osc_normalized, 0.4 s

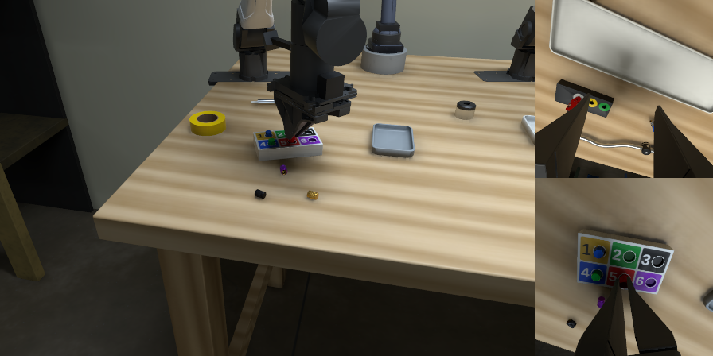R 413 -219 39, -1 0 -100, -55 83 0, 9. L 399 296 112, 7 -5 -100, 2 100 -5, 75. Camera 1003 -233 331, -84 -4 -54, -3 100 -1

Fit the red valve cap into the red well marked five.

[-0.003, 0.010, -0.043, 0.001, -0.003, -0.003, 0.83, 0.000, 0.000, 0.000, 0.000, 0.000, 0.000, -1.00]
